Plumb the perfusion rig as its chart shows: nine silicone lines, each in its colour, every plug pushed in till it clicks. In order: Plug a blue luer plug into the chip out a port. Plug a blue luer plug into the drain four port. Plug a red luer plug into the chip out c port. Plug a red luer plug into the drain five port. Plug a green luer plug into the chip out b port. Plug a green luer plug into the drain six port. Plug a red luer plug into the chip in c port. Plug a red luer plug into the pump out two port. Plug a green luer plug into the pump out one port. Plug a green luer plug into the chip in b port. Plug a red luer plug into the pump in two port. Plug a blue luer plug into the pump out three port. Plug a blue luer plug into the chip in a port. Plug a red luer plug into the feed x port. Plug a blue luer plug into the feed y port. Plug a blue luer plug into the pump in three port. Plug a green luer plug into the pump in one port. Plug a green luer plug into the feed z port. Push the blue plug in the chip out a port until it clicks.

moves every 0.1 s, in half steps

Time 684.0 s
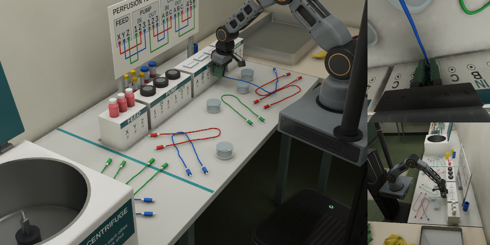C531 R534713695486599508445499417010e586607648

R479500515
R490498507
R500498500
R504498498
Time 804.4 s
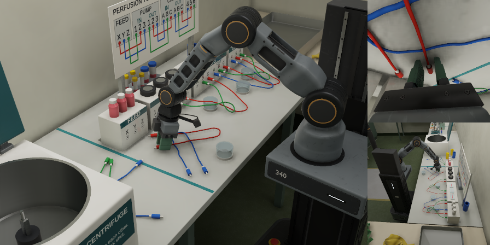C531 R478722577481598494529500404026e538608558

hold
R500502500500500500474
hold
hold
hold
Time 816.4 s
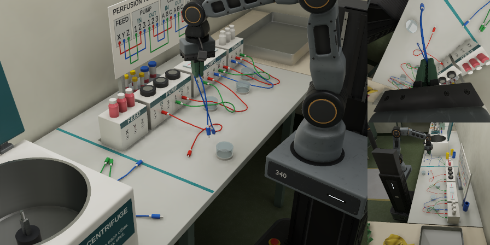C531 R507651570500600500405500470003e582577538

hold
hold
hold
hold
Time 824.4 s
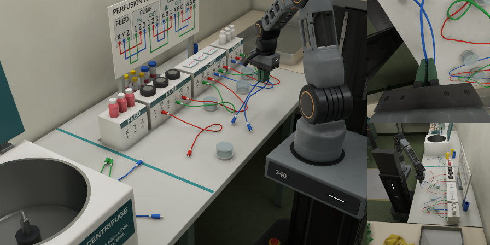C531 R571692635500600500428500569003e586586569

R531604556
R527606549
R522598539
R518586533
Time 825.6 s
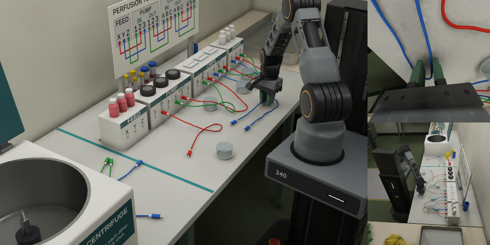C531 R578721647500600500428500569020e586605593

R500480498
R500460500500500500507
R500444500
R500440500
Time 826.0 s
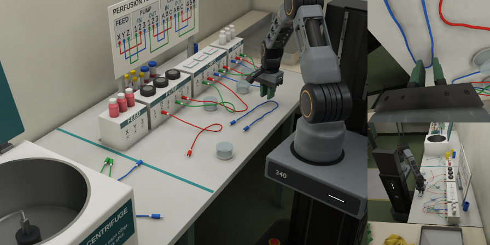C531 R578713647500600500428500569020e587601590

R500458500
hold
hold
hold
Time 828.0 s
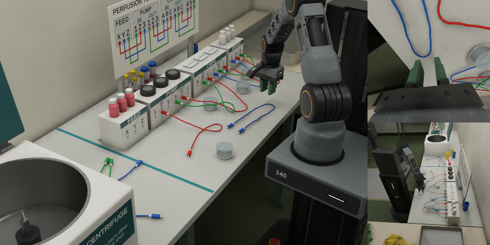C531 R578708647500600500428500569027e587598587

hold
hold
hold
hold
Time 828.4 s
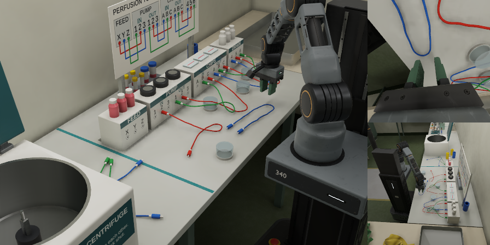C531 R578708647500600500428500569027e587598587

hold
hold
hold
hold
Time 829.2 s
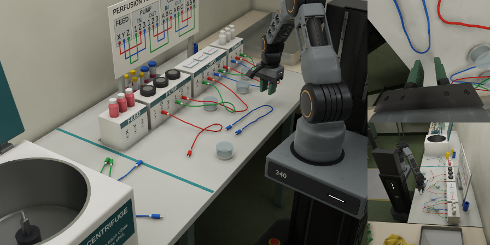C531 R578708647500600500428500569027e587598587

hold
hold
hold
hold
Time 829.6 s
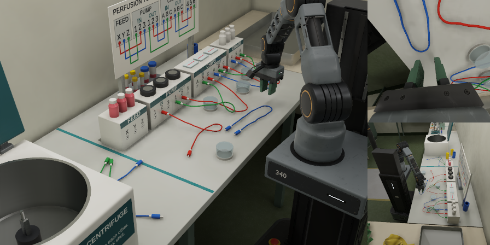C531 R578708647500600500428500569027e587598587

hold
hold
hold
hold
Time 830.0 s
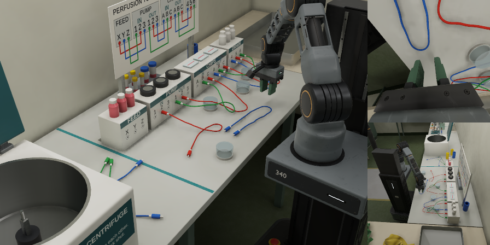C531 R578708647500600500428500569027e587598587

hold
hold
hold
hold
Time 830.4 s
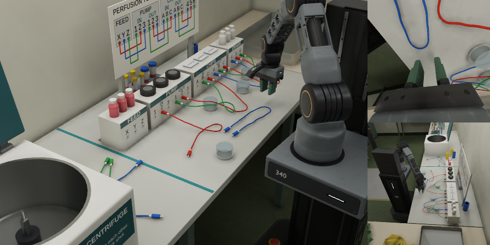C531 R578708647500600500428500569027e587598587

hold
hold
hold
hold
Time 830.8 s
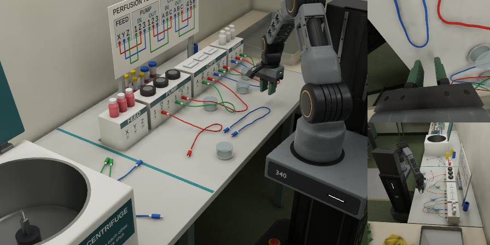C531 R578708647500600500428500569027e587598587

hold
hold
hold
hold
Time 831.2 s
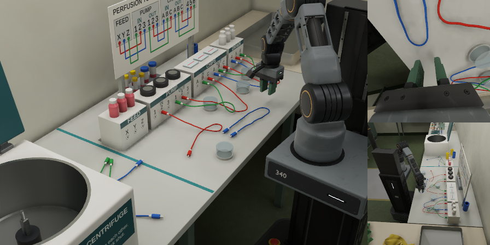C531 R578708647500600500428500569027e587598587

hold
hold
hold
hold
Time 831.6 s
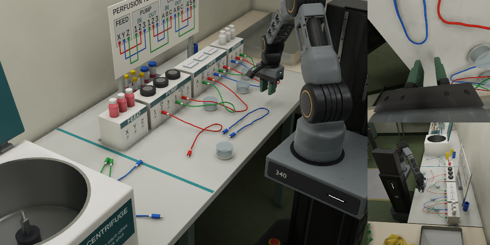C531 R578708647500600500428500569027e587598587

hold
hold
hold
hold
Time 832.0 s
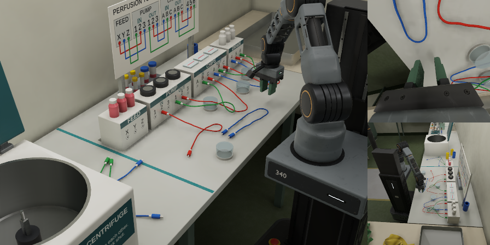C531 R578708647500600500428500569027e587598587

hold
hold
hold
hold
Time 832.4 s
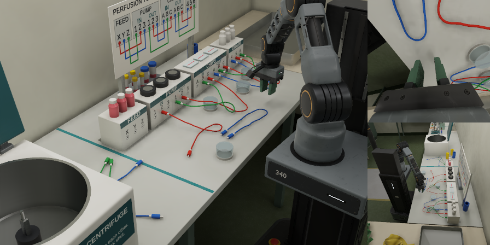C531 R578708647500600500428500569027e587598587

hold
hold
hold
hold
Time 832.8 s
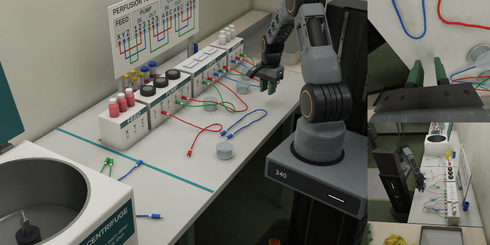C531 R578708647500600500428500569027e587598587

hold
hold
hold
hold
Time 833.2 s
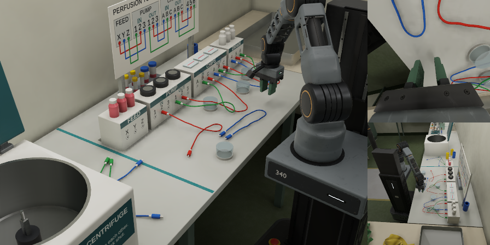C531 R578708647500600500428500569027e587598587

hold
hold
hold
hold
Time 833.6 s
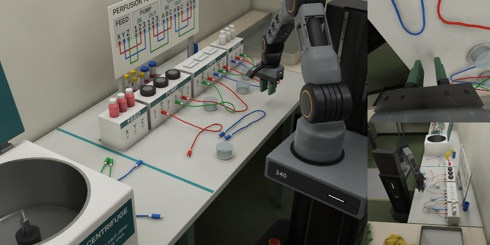C531 R578708647500600500428500569027e587598587

hold
hold
hold
hold
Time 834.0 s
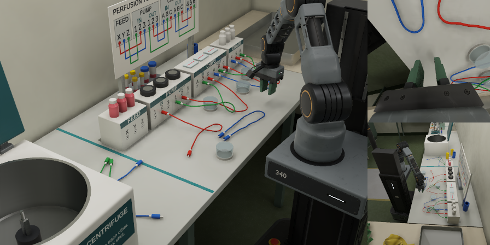C531 R578708647500600500428500569027e587598587

hold
hold
hold
hold
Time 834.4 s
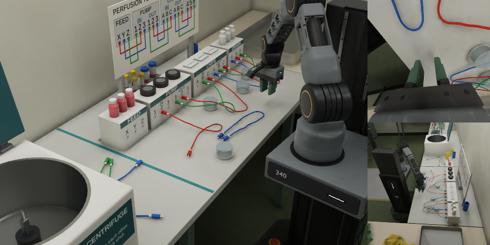C531 R578708647500600500428500569027e587598587

hold
hold
hold
hold
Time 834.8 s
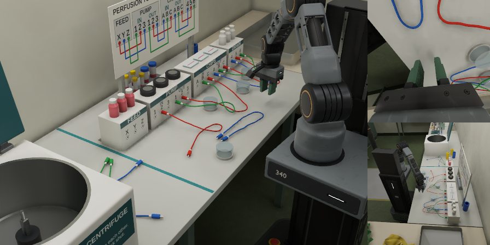C531 R578708647500600500428500569027e587598587

hold
hold
hold
hold
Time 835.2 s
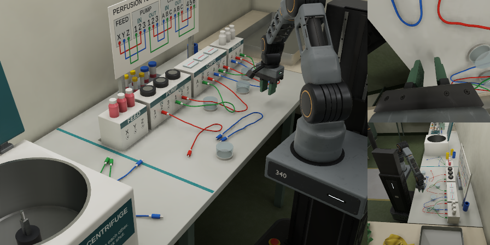C531 R578708647500600500428500569027e587598587

hold
hold
hold
hold
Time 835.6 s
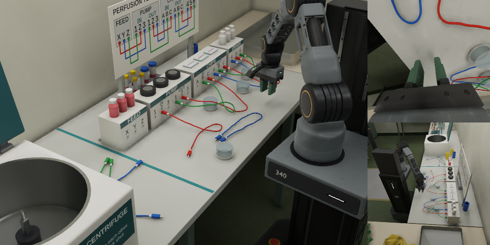C531 R578708647500600500428500569027e587598587

hold
hold
hold
hold
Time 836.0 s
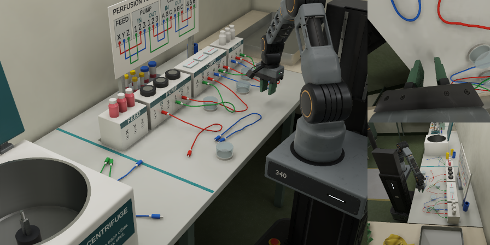C531 R578708647500600500428500569027e587598587

hold
hold
hold
hold
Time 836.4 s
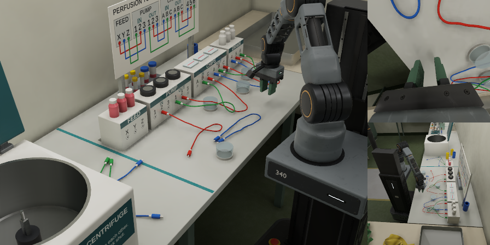C531 R578708647500600500428500569027e587598587

hold
hold
hold
hold
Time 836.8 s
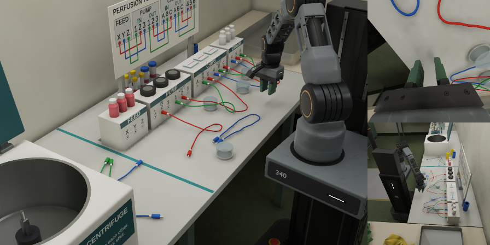C531 R578708647500600500428500569027e587598587

hold
hold
hold
hold
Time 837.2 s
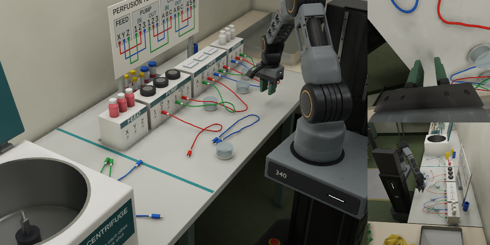C531 R578708647500600500428500569027e587598587

hold
hold
hold
hold
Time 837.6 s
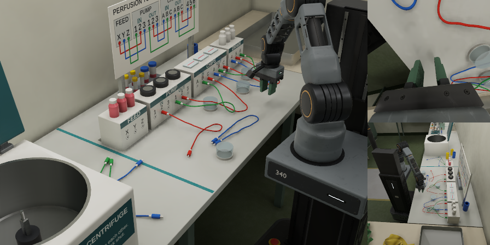C531 R578708647500600500428500569027e587598587

hold
hold
hold
hold
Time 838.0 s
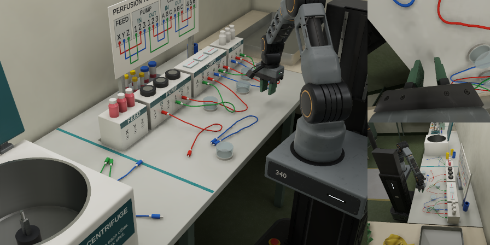C531 R578708647500600500428500569027e587598587

hold
hold
hold
R489496489502482500500
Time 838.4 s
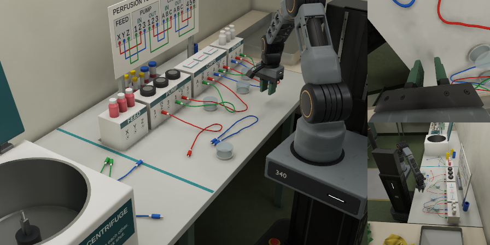C531 R578708647500600500428500569027e587598587

R477492477502462498500
R466490468502440498500
R462490464504422498500
R464492462506412498500
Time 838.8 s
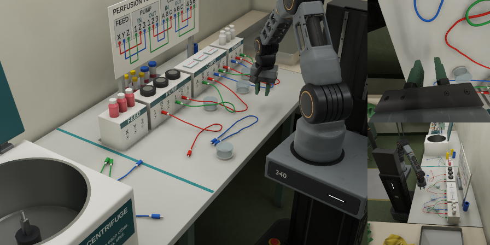C531 R571706640501600503404500527027e584595582

R464494464506408498500
R466496468506408500500
R466496468504408502500
R468498468504408502500
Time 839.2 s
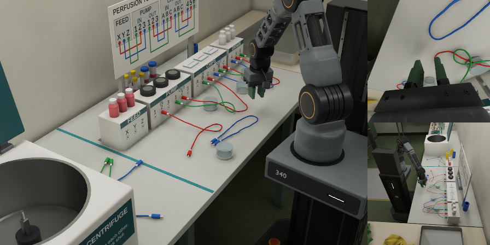C531 R564705634498600506405500469027e582591577

R468500470504406502500
R468500470504406504500
R468498470504406504500
R468500468502406506500
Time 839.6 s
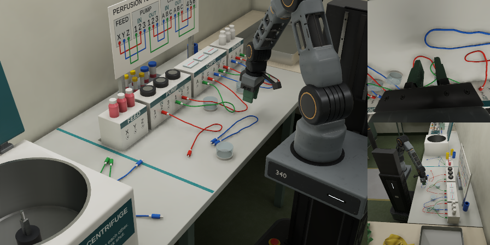C531 R557705627490599505453500412027e580589574

R468500468502406506500
R468502466502406506500
R466502464500406506500
R466504462498408504500
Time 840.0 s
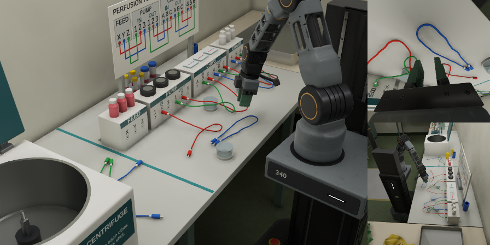C531 R550705619485599497519500402027e579589572

R464506460498410504500
R464506462498418504500
R468506464498430504500
R472506469498452504500
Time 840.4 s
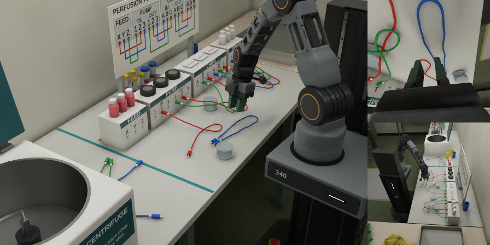C531 R543707611487598488568500427027e575590572

R479506475498472502500
R487508487498486500500
R496508494
R500506500
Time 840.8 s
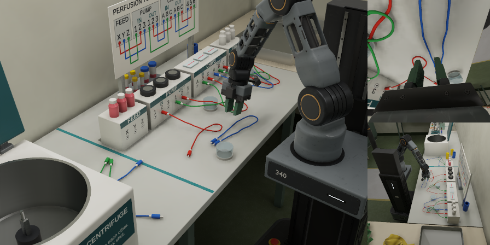C531 R540708609488598485575500434027e572591572

hold
hold
hold
R489490485
R476482465500498500500
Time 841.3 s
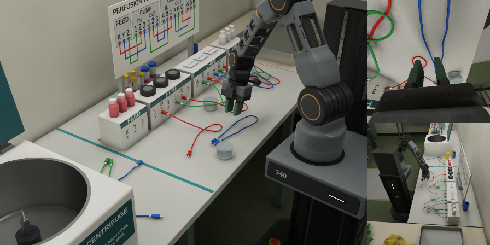C531 R540708609488598485575500434027e572590571

R461482442500496500500
R450490429500496500500
R448498427500496500500
R454506434
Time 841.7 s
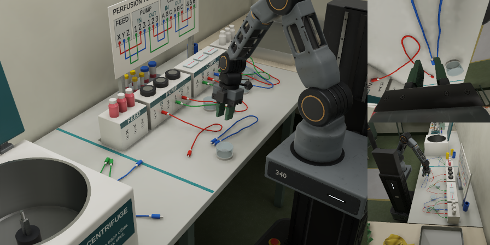C531 R532705596488598486576500435027e569587563

R467512452500498502500
R478512469
R489510485
R496508494498500500500
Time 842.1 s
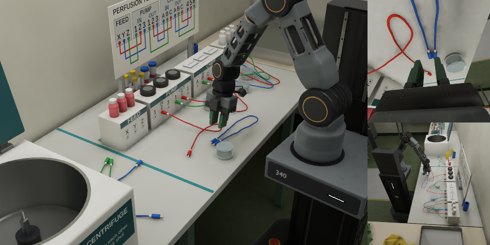C531 R525707587488598486577500436027e566588561

R500506500
hold
hold
hold
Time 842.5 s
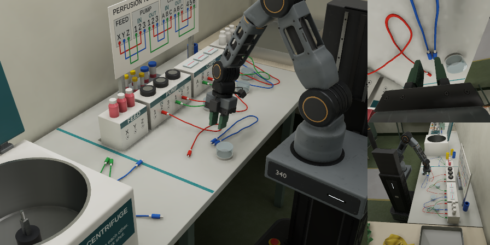C531 R525708587488598485577500436027e565588562

R513492517502502498500
R528486537504504496500
R547484561508508494500
R563486581512512491500
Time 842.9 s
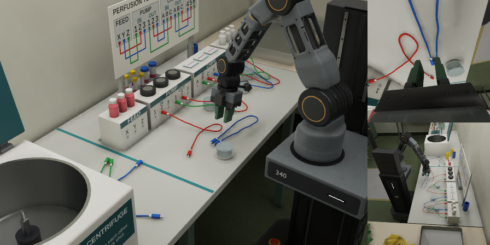C531 R532706596491599489574500433027e568587563

R571492594513516487500
R571502594513516487500
R563514583511514487500
R554518569510512491500
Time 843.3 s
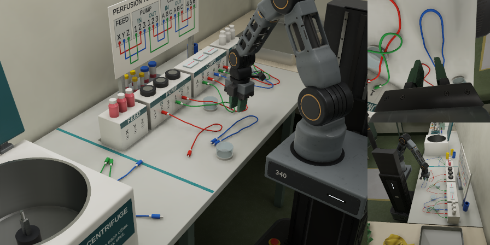C531 R545706613497600497568500426027e573589569

R539518550506506494500
R526516533504502496500
R511514515
R504510506
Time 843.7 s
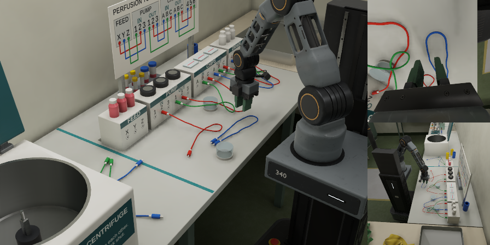C531 R551710620500600500566500424027e574592575

R500506500
hold
hold
hold
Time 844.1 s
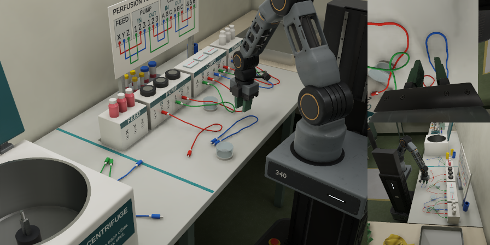C531 R551711620500600500566500424027e574592575

R500520502500500500489
R500540502
R498550502
R498542500
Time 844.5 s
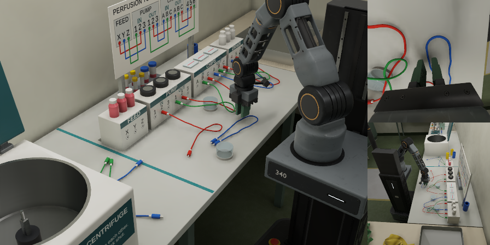C531 R551718621500600500566500424016e572596579

R500532500
R500522500
R500516500
R500510500
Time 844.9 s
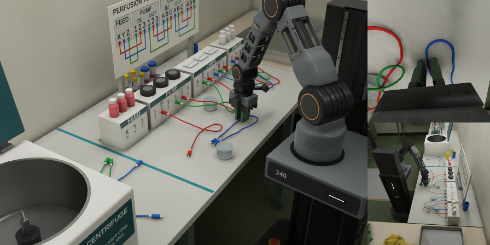C531 R551723621500600500566500424016e570599582

R500506500
hold
hold
R500504500500502500484
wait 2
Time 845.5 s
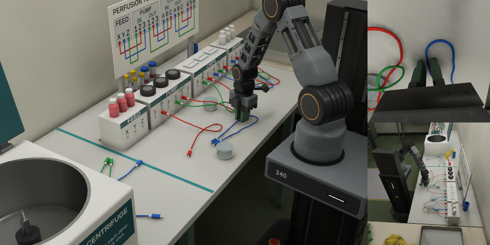C531 R551723621500600500565500424016e570599582

hold
R500504500
hold
hold
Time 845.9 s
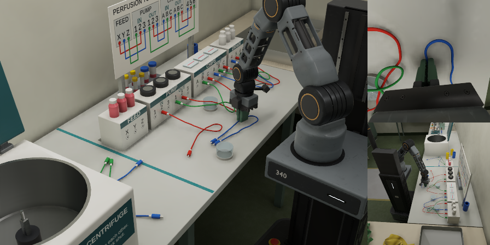C531 R551723620500600500565500424003e570599582

hold
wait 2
R508490508500504500500
R521476515500510500500
R537470522500522500500
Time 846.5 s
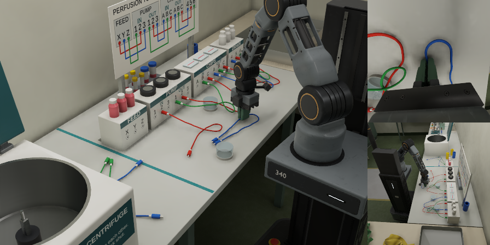C531 R553721622500600500562500422002e572598582

R547476525500532500500
R556488531500538500500
R558498533500540500500
R556510531500538500500
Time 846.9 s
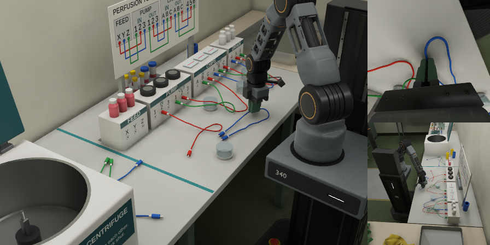C531 R563717627500600500543500410002e579597583

R552518529500534500500
R539522522502524498500
R525522515502512498513
R512514507
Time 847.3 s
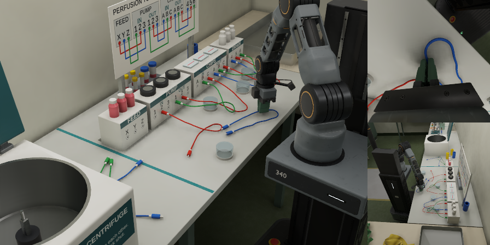C531 R573722633500600500523500403002e583600588

hold
R500500500500500500500
hold
hold
